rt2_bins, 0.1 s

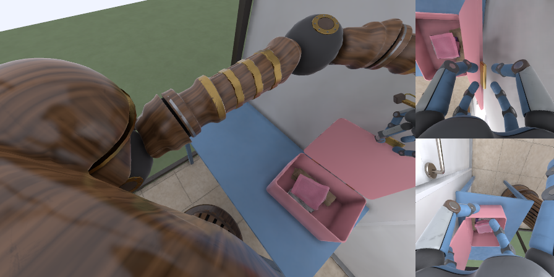R 464 -646 1138, 2 9 -100, -52 85 6, 38, tips 0 -29 179, 146 0 157, 0 29 179, -146 0 157. L 703 -351 1231, 24 -5 -97, 83 53 18, 50, tips 0 35 179, 35 0 179, 0 -34 179, -34 0 178. Base. Head 35 58. Camera 93 33 1685, 43 31 -85, 57 -82 -1

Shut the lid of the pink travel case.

0 128 128 128 128 128 128 204 128 128 128 128 128 128 128 128 128 128 128 128 125 129 125 128 128 128 191 128 128 128 128 128 128 128 128 128 128 128 128 128 128 128 128 128
